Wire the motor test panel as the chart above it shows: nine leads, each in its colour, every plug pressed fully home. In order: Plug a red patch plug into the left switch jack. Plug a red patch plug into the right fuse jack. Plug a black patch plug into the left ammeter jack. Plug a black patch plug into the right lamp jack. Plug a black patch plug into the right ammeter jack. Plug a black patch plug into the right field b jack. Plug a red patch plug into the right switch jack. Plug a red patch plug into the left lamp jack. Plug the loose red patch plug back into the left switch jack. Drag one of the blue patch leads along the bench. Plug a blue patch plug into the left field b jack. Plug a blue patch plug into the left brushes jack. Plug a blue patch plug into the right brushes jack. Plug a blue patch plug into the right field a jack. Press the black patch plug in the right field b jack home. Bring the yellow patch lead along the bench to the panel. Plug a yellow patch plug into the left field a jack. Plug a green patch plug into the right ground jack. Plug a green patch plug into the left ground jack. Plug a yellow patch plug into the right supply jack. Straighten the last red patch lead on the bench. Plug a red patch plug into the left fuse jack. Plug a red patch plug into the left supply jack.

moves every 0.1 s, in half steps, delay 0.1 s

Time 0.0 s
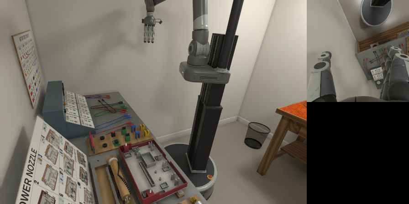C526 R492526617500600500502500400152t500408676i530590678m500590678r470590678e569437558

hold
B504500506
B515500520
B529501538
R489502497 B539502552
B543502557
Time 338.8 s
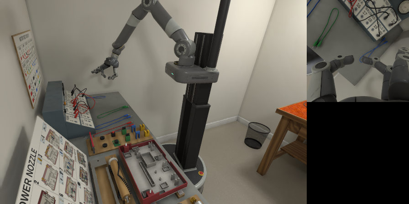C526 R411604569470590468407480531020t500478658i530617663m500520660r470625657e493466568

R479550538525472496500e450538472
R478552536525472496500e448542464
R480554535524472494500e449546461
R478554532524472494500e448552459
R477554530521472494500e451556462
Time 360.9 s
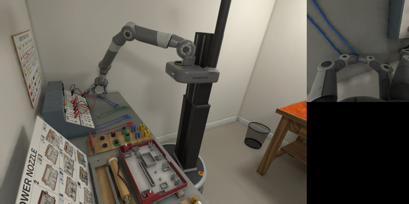C526 R387648579475596491406474479000t500489659i530616664m500507663r470594676e461511546

R504514516i500492506
R503514514t500509495i500492506r500501500
Rt500504496i500495504m500492493r500508496
Rt500495498i500500501m500504496r500520489
Rt500489499i500504497m500512497r500522487
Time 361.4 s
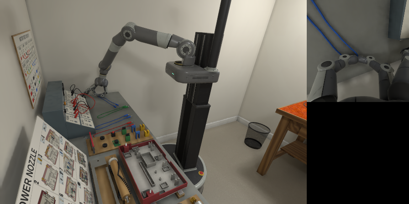C526 R387648579476597491406474478000t500489659i530621659m500508662r470598675e461512546

Rt500488500m500513499r500520487
Rr500514489
Ri500502498
Rm500501500
R501500497r500503497
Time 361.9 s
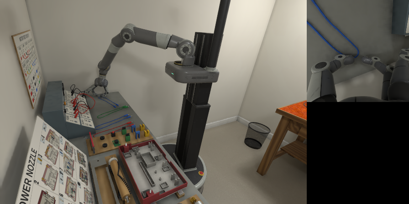C526 R388650581479597493404478483019t500479657i530622660m500520660r470622659e461514545

Rt500498501
Rr500503497
R502498499
R502496499t500499500r500504496
R502486499
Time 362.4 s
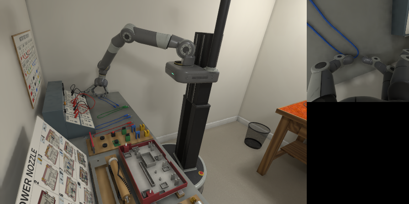C526 R388650581480598493404479483020t500477658i530623658m500520660r470622660e461514544

R501474497
R502462495t500501500
R503454492
R502444490
R504440491
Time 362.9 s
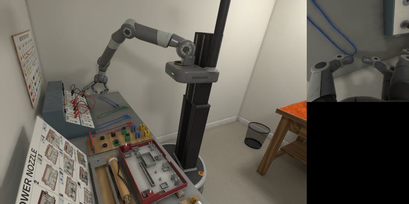C526 R388640579479598493404478483020t500477658i530623658m500520660r470622659e462507542

R510440493e516448492
R515442494
R517446498
R517454498
R511472499
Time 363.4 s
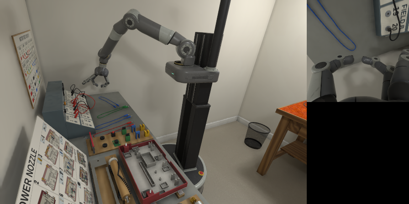C526 R392624578479598493404478483019t500478658i530623658m500520660r470622659e466493539

hold
Rr500503497
hold
R503494501501500497500r500504496
R513470503502500486500
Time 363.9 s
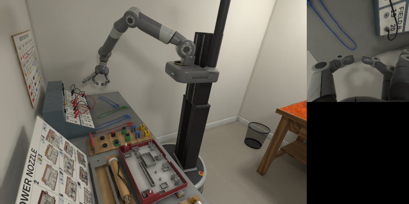C526 R393622578480598493404479483020t500478658i530623658m500520660r470621660e467490538

R522444504503500476500
R530424507506500472500r500503497
R539414509506500472500
R552424518504500482500e523458493
R564442524e535442498
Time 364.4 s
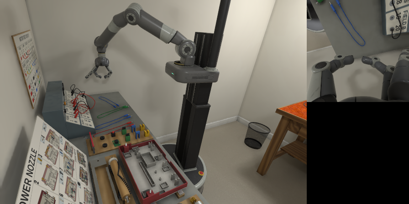C526 R401604580500600497402499483019t500478658i530623658m500520660r470621661e469486532

R565464525505506506500r500503497e538438487
R556484521513514516500e540442473
R547496512515518521500e542448467
R540498509516520523500r500503497e541454470
R538500508515522524500
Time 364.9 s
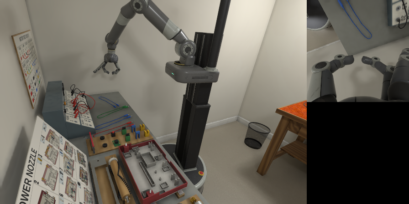C526 R416597585488599507401488493019t500478658i530623658m500520660r470619662e480470528

R534504505512524523500r500503497
R532506501509526522500r500506495
R531508500506528521500
R529510499503530519500
R525510496499530516500
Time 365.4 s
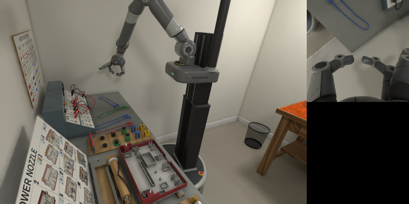C526 R425599587470593521407467516019t500478658i530623658m500520660r470623659e490460526

R524512494497530515500
R520512492493532513500
R519510493492532511500
R514510488491532509500
R515510490488532508500
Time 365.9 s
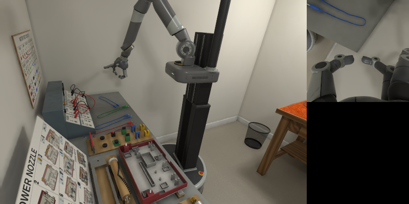C526 R431602585466590527422457545019t500478658i530623658m500520660r470624657e496454539

R512512489486532507500e500502509
R509510491488528504500e491504487
R505510488489522501500e494504496
R506510490489522501500e501502520
R509512491487528502500e508502543
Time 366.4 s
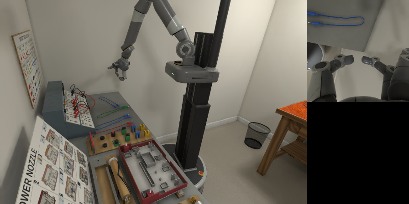C526 R433604582469592526438460568019t500478658i530623658m500520660r470624657e497454542

R506510490487530500500e510502551
R505510488486532498500e509504549
R506512486486532498500e505506545
R506512486485532497500e503510541
R504510487486532494500e501512538
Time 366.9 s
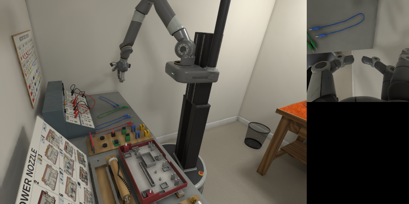C526 R435608579477595522462471588019t500478658i530623658m500520660r470624657e498455553

R503512485487530493500e499514537
R502512486487530491500e497516533
R502510486487532491500e492518529
R501510484488532490500
R501512484487530488500
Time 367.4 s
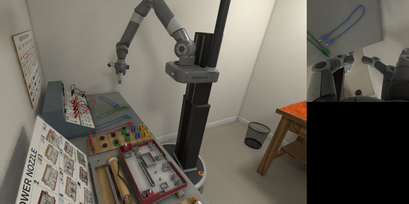C526 R437611575490598515490484598019t500478658i530623658m500520660r470624657e498459562

R501512484488530486500
R500510487490530485500
R499510485490530485500
R501512484490530485500
R499512485491530482500
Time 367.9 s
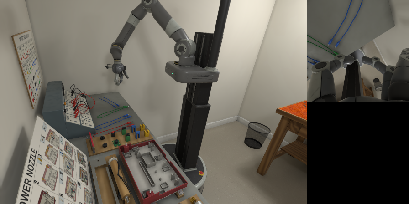C526 R437614570507600505519493598019t500478658i530623658m500520660r470624657e493465567

R498512483493530481500
R497512481493528481500
R497512481494528479500
R497512481495528478500e470542507
R495514478496526479500
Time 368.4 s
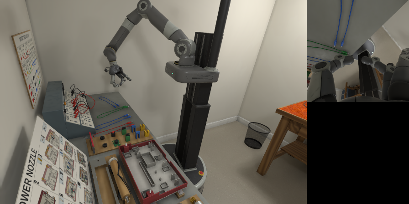C526 R437617565526596494545494589019t500478658i530623658m500520660r470624657e485475568

R495516478496526479500
R496518475498526479500
R493520468498522479500
R488528459500514487500
R486536451
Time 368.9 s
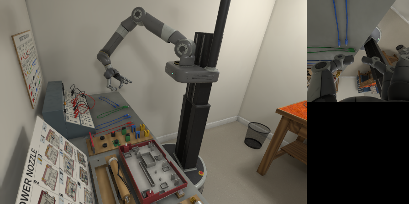C526 R436622557542590484562485577019t500478658i530623658m500520660r470624657e476487567

R487534457
R489528470
R494518485
hold
hold
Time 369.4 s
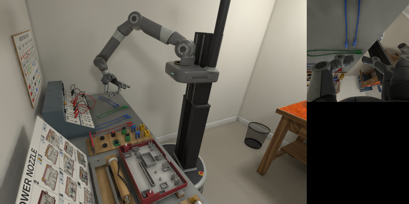C526 R433629548542589484563484576019t500478658i530623658m500520660r470624657e471495562

hold
hold
R504522498491506491500
R509544495483514484500e484576535
R510552497481516480500
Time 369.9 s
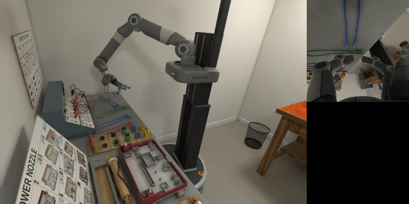C526 R434632548545587479565484575019t500478658i530623658m500520660r470624657e470497564

R508550498481516480500
R511550495482516482500
R511550495483514484500
R505542497488510490500
R502532499
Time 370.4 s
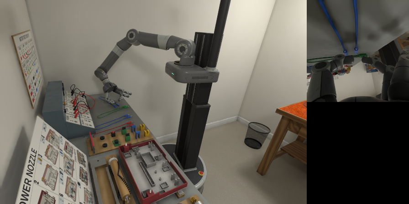C526 R436646546555573458572484568019t500478658i530623658m500520660r470624657e467522570

R500524500500500500500
R500520500
R501514502
R503514501t500503501i500501499m500496500
Rm500495500
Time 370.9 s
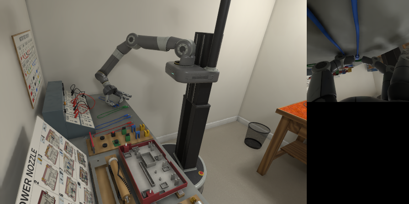C526 R436650546554572457573486567017t500480656i530623658m500520660r470624657e466529571

Rt500503502m500495500
Rt500502502i500502498m500495500
Rt500502502m500495500
Rt500503502m500495500
Rt500498501m500495500
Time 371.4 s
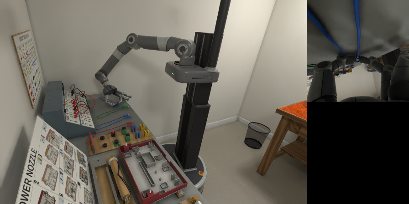C526 R435650546554572457573486567006t500484657i530622659m500513660r470624657e466529571

Rt500499500m500498499
Rt500502499i500501499m500495497r500498501
Ri500496503m500495497r500494505
Ri500494505r500492507
R506500499i500493505r500492506
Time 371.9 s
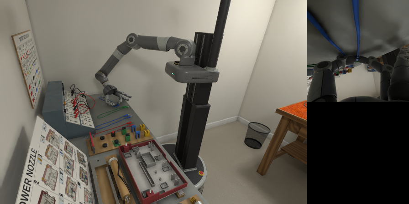C526 R435650546554572457573486567005t500484657i530618663m500512660r470621660e466529571

R506492499i500496503r500492506
R505484497r500493505
R502478499t500503499i500501499r500492505
R500474500m500495497r500492505e503482505
R500472500
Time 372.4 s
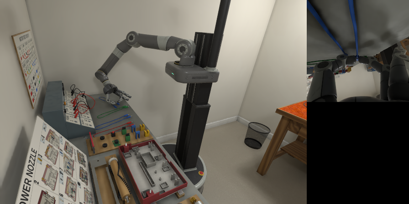C526 R436647546555572458573485567005t500483658i530609670m500511660r470609669e467526571

R500482500i500503498r500494503
hold
Rr500496502
hold
Rt500505498i500503498m500493496r500500501
R500498500t500509495m500486492r500502499
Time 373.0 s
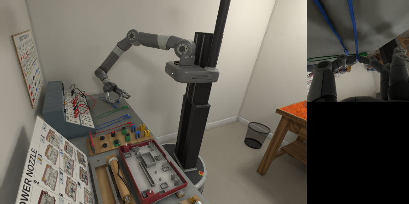C526 R436644546555572458572485567005t500483658i530609669m500511660r470601673e467523571

R500496500t500513492m500479486r500500499
R500492500t500514491i500499500m500478485r500499500
R500488500t500515491i500498501m500477485r500495502
R500480500i500497502r500495503
R500470500i500494504r500495503
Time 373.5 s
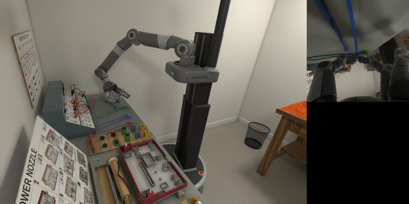C526 R436642546555572458572485567004t500484658i530610669m500511660r470601673e467521571

R496448505502500504500r500496502
R491428509503500510500i500497502
R493436508508500520500e531406511
R494454505513500529500
R492462506512498532500
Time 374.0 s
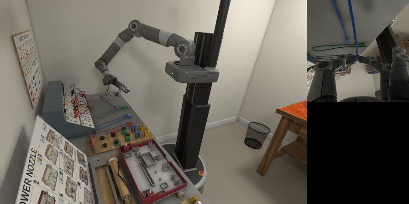C526 R435628548548578460574489567004t500484658i530605672m500511661r470595676e472504573

R489466505513498534500
R488470504516500535500
R491470505516500535500
R491470505515498533500
R488472504515496533500
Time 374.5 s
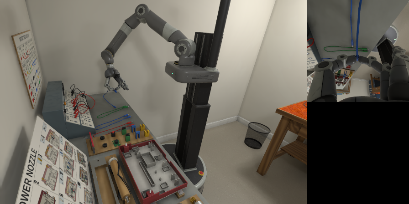C526 R431619549520594472574504567004t500484658i530605672m500511661r470595676e483480572

R486474503517496534500
R486474503517498534500
R486476503516496532500
R482478505516494532500
R479478504519494533500
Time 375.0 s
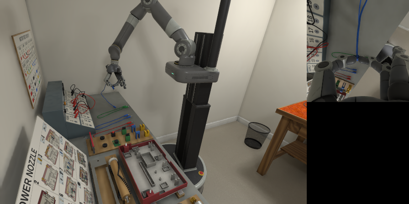C526 R427612551489599487568517571004t500484658i530605672m500511661r470595676e492464564

R480480501519494533500
R477482498518492531500
R473484500518492531500
R470486499518492531500
R468490499521490532500
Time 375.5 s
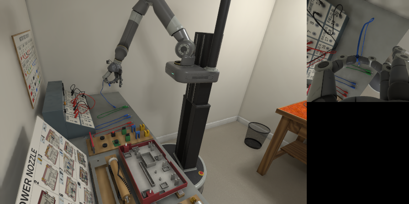C526 R420607551460592501556524579004t500484659i530605672m500511661r470595676e495457548

R463494499523490531500
R461500498520490530500
R461508498520490530500
R458514497521490532500
R453522492519490533500
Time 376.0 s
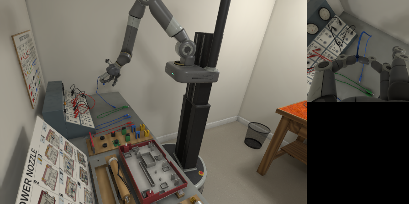C526 R409606551435575510541523588004t500484659i530605672m500511661r470595676e487462527

R453528491517492534500
R453534491515494537500
R456540489511494539500
R457546486508496538500
R458548488504498538500
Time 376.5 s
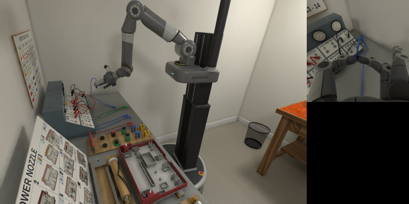C526 R396612548413548513526521594004t500484659i530605672m500511661r470595676e472483520

R460552487499500538500
R461556486496500536500
R463558485496500527500
R467556488497500517500
R474548489498500510500e491568500
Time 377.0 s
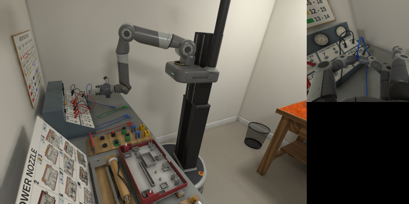C526 R384625544403519512517528594004t500484659i530605672m500511661r470595676e460514523

R480540492e496546493
R488524495
hold
hold
hold
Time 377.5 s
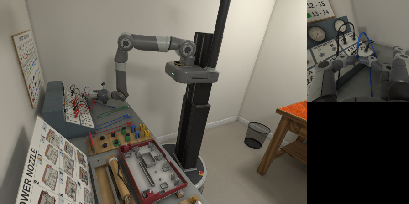C526 R380633542402515512516529594004t500484659i530605672m500511661r470595676e459526523

R488494504
R478488509
R476490510
R480498506
R487504500
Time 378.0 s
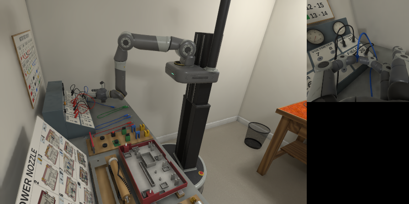C526 R376632543402515512516530594004t500484659i530605672m500511661r470595676e459524523

R495508498
R496508497
R496508497
R496508497
R497508499
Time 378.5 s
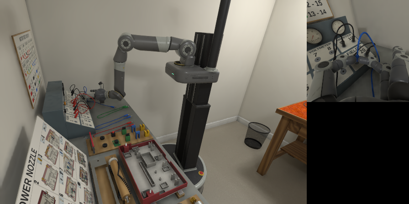C526 R374633543402515512516530594004t500484659i530605672m500511661r470595676e459526523

R497506499
hold
hold
R496506500t500517489m500474482
R496506500t500519488m500472480
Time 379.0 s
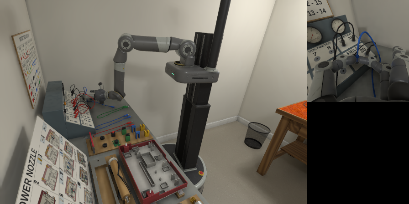C526 R373634543402515512516530594004t500484659i530605672m500511661r470595676e459527523

R497508499
R496510500m500471479
R496512500
R495512498
hold
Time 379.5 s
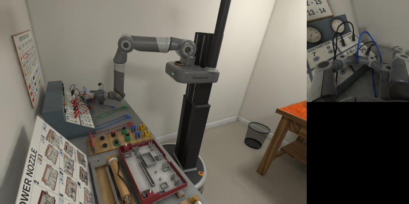C526 R373635543402514512516530594004t500484659i530605672m500511661r470595676e459528523

hold
hold
hold
hold
hold
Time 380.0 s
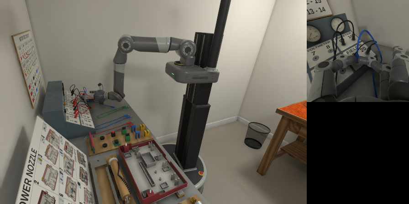C526 R373635542402515512516530594004t500484659i530605672m500510660r470595676e459529523

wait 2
R499502503
R501502502
hold
R498504501
R498506501t500520486
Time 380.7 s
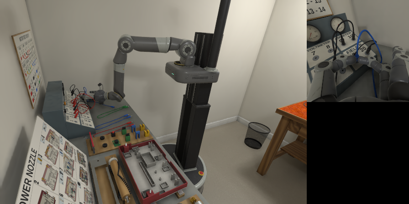C526 R373635542402515512516530594003t500484659i530605672m500510660r470595676e459529523

R497508499
hold
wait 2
R498508501
R501506502
hold
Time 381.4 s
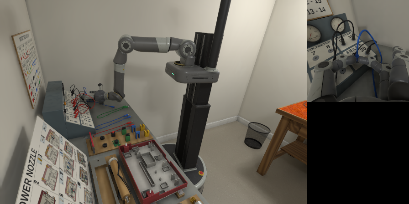C526 R373635542402514512516530594004t500484659i530605672m500510661r470595676e459529523

R498508501
R498510501
R497514499
hold
hold
